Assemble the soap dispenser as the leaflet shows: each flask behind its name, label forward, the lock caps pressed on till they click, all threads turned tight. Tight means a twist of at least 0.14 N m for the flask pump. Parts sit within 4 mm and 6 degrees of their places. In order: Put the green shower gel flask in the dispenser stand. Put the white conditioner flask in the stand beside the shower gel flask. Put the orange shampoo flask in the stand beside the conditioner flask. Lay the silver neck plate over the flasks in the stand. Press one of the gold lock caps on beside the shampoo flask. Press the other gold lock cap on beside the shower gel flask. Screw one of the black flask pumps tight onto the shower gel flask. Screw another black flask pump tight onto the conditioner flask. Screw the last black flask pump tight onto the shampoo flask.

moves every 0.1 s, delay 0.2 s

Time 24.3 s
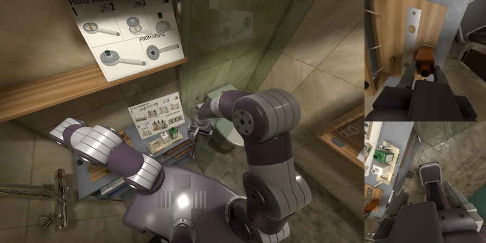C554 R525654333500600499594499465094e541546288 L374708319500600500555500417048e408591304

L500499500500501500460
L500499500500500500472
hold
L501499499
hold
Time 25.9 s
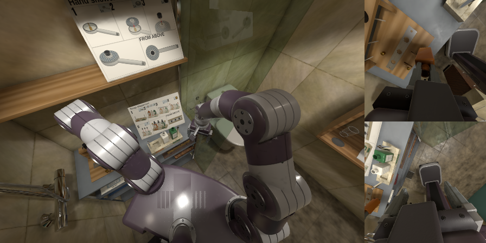C554 R524654333501600499594499465094e540546288 L406691325499600500589501455022e430569309

L565489516500459498500
L561489517501457498500
L552490519501456498500
L543492520501456498500e528495507
L533494522501456498500e521499507
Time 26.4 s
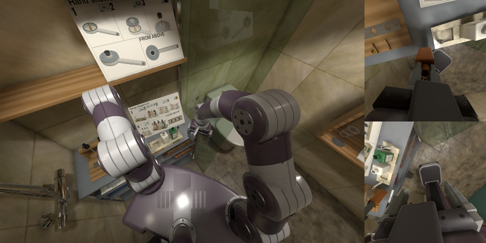C554 R524654333501600499594499465094e540546288 L438686334498600500597502526022e450563315

Re500500499 L525497523501455498500e515503508
L517499523501455498500
L510501522501456499500
L503503520501456499500
L498505518501456499500
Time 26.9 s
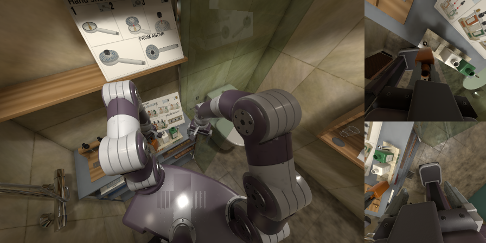C554 R524654333501600499594499465094e540546288 L451684346499600500548501588022e458564320

L495509514501460500500
L494513511501465500500
L495516507501475500500
L497518504500485500500
L500512501500493500500
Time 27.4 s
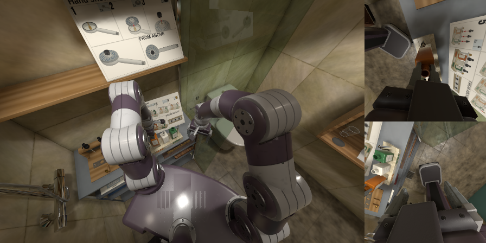C554 R524654333500600499594499465094e540546288 L450689354500600500483500599022e457568325

hold
hold
hold
hold
L500499499
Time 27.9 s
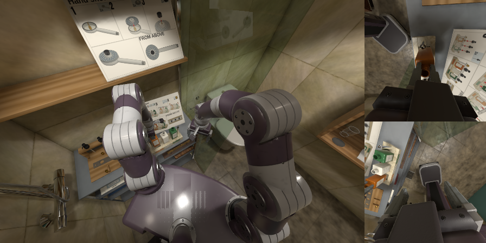C554 R524654332500600499594499465094e540546288 L449694355500600500469500595022e456573328

hold
L500499499
hold
hold
L501503497500501501500
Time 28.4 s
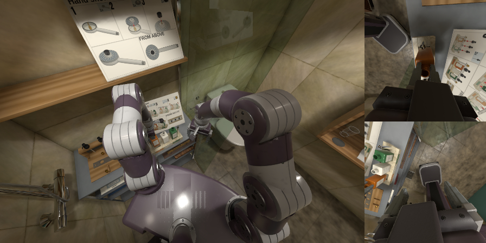C554 R524654333500600499594499465094e540546288 L449694355500600500469500595022e455573329

L502509496
L503512496
L502512498
L501512498
L500511499
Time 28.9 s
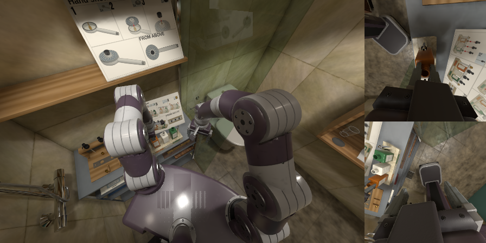C554 R524654333500600499594499465094e540546288 L450699354499600499470500595022e456577331

L500506499
hold
hold
hold
hold
L501499499500501500522
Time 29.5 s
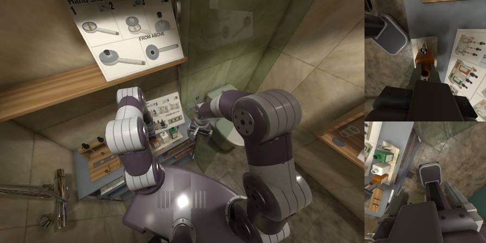C554 R524654333500600499594499465094e540546288 L449702354499600500470500595022e455579332

hold
hold
hold
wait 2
L500490499
L500479499
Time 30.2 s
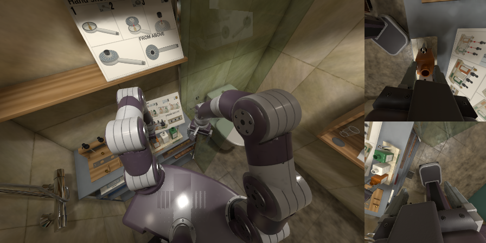C554 R524654333500600499594499465094e540546288 L450702355499600500471500596044e455579332

L497471498500499500500
L491469495500498500518
L472477491500497500500
L452490487500495500500
L442505484499495500500
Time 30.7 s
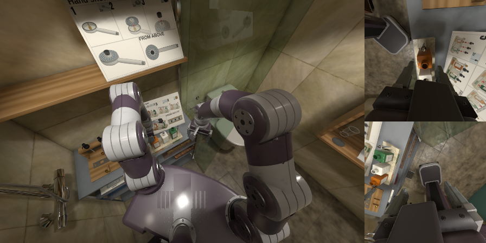C554 R524654333500600499594499465094e540546288 L446691354499600500469500595062e455571327

L440516483499496500500
L440521483500497501500
L441522483500497502500
L443523482500497502500
L443523482500496501500
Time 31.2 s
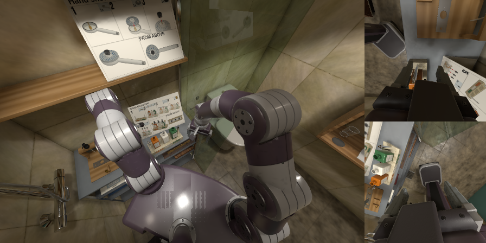C554 R524654333500600499594499465094e540546288 L417696346501600500462500593062e436575323

L442524483500496501500
L442526484500496502500
L443528485500496502500
L445529486500496502500
L451531488501496501500
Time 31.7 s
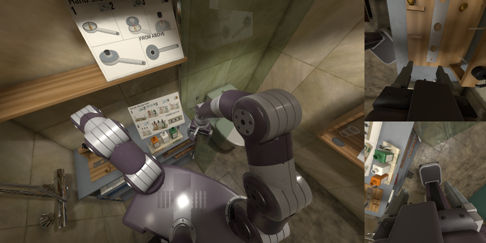C554 R524654333500600499594499465094e541546288 L387710339501600500456500590062e417590318

L458532490501497501500
L471528492500498502500
Re499500501 L485521495e497531495
L495511498
L499504499
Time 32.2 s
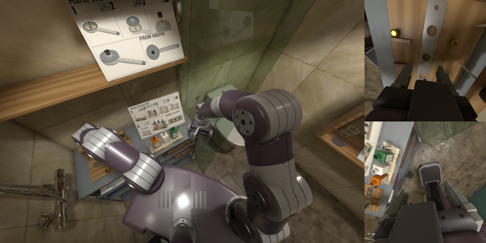C554 R525654333500600499594499465094e541546288 L366726335501600500451500587062e405615313

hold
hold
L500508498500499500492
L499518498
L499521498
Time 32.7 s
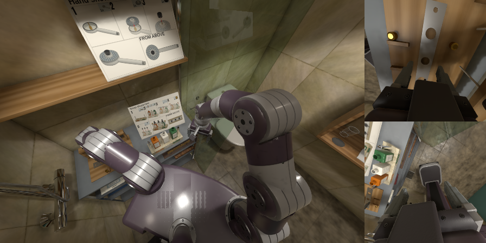C554 R525654333500600499594499465094e541546288 L365729334500600500451500587055e404619313

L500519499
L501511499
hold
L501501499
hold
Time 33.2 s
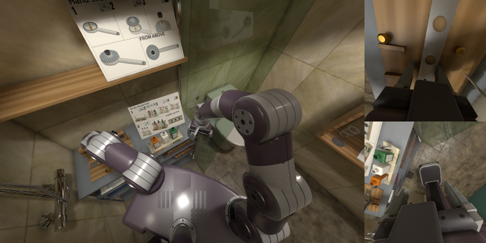C554 R525654333500600499594499465094e541546288 L364736334500600500451500587054e404626312

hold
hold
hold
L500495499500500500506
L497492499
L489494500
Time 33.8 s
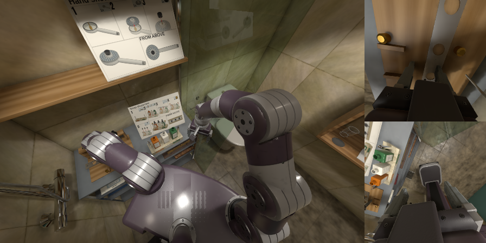C554 R525654333500600499594499465094e541546288 L364736334500600500451500587054e404626312

L481497500
L483501499
L489502499
L496504499
L500505499
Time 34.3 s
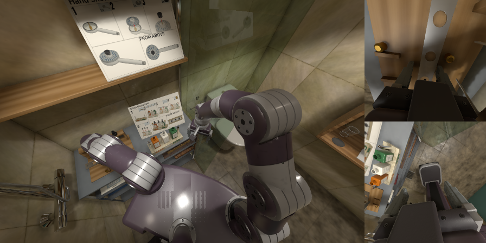C554 R525654333500600499594499465094e541546288 L357735334500600500451500587060e403631311

L501504499
hold
hold
L501499499500501500460
L501499499500501500460
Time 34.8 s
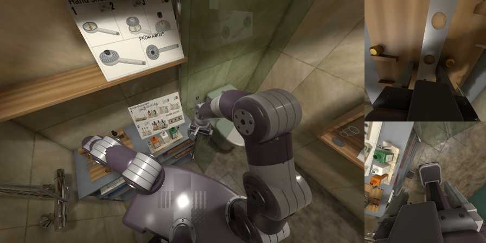C554 R525654333500600499594499465094e541546288 L356737334500600500451500587060e403634311

L501498499500500500460
L501498499500500500490
L501499500500500500490
L501499500500500501490
hold
L501498499500500500500
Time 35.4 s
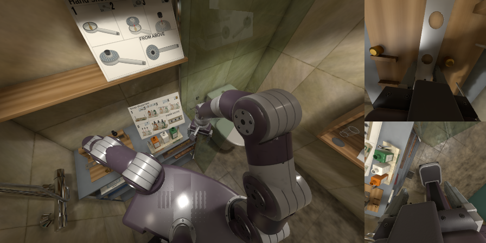C554 R525654333500600499594499465094e541546288 L356737335500600500451500587044e403634311

hold
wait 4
L502498499
hold
hold
hold
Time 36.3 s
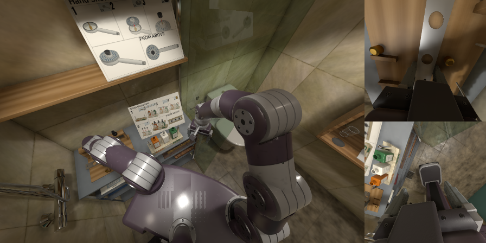C554 R525654333500600499594499465094e541546288 L357737335500600500451500587044e403633311

L505489495
L512479492
L526468495
L541462500
L553463508500499499500
L559468516
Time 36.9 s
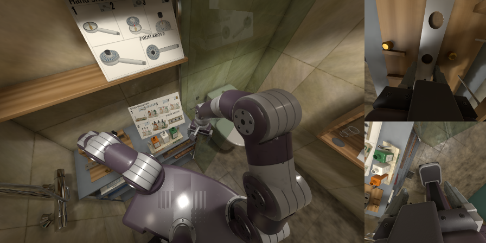C554 R525654333501600499594499465094e541546288 L362730333499600500451500587044e404620311

L561472522
L560473525
L558472526499499498500
L557471528
L558471527500499499500
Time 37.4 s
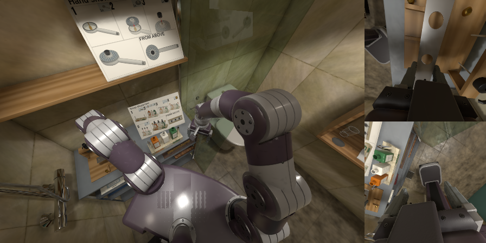C554 R524654333501600499594499465094e540546288 L394712343499600500450500587044e421592321

L560472525
L561474523
L563475520
L564476518500499498500
L565478517
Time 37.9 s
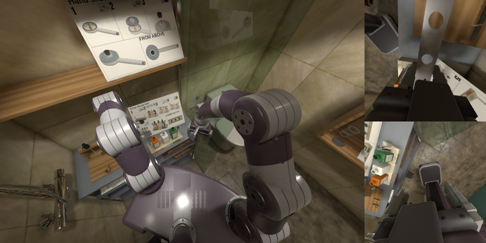C554 R524654333501600499594499465094e540546288 L424698356499600499449500586044e442578328

L566481517
L566484516500500499500
L564493514500499499500
L560503511
L543512507500499499500
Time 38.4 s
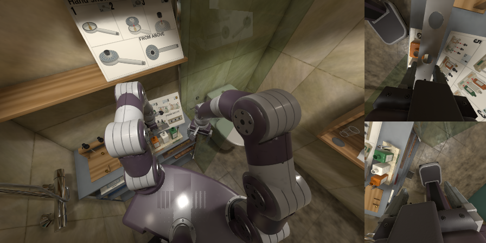C554 R524654333501600499594499465094e540546288 L457689365499600499448500585044e464572331

L524515503
L509511500
hold
hold
L501498498
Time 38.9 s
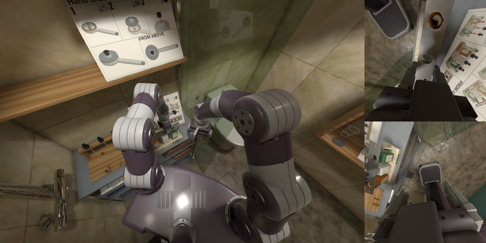C554 R524654332500600499594499465094e540546287 L472694368500600499447501585044e470577334

hold
L500500499
L499502500500501501500
L499504499
L500505499
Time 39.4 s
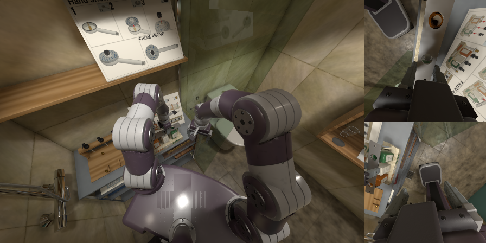C554 R524654332500600499594499465094e540546288 L472694368500600499447501585044e470577334

L500505499
L501506499
L501508498
L501508498
L500508499
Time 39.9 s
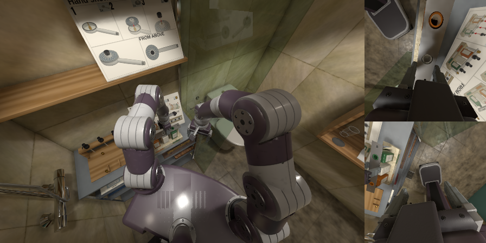C554 R524654332500600499594499465094e540546288 L472698368499600499448501585044e471580336

L500508498500500500500
L501504499
hold
hold
hold
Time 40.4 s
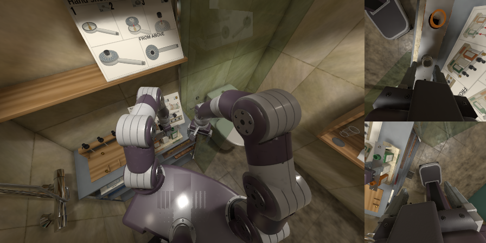C554 R524654332500600499594499465094e540546287 L472702368499600499447501585044e471583337

L500499498500500500516
hold
hold
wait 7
L500489499
L500478499
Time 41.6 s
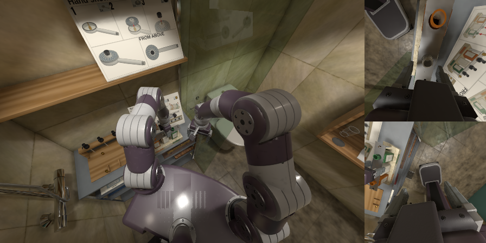C554 R524654332500600499594499465094e540546288 L472703368499600499447501585060e471583337

L498468497
L492465493500500500476
L474474483e484478481
L455487472e473485481
L444501467e466494485
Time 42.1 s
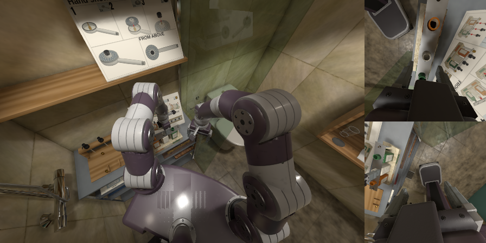C554 R524654332500600499594499465094e540546288 L469689367499600500447500585040e467572330

L441510465e464501489
L441516464e462507491
L442517465e460510490
Re500500499 L442518465e459514487
L442518464
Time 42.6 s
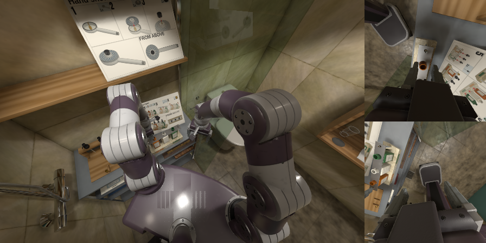C554 R524654333500600499594499465094e540546288 L443692352501600499447501585036e452571325

L442518464
L442518464
L441518465
L441518465500500502500
L442519465
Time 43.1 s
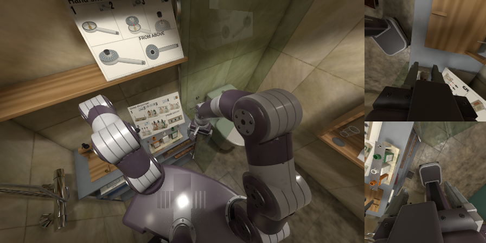C554 R524653333500600499594499465094e540546288 L413701335501600500447501585036e429579317

L443520465
L444523465
L445525466
L449528469500501502500
L455529473
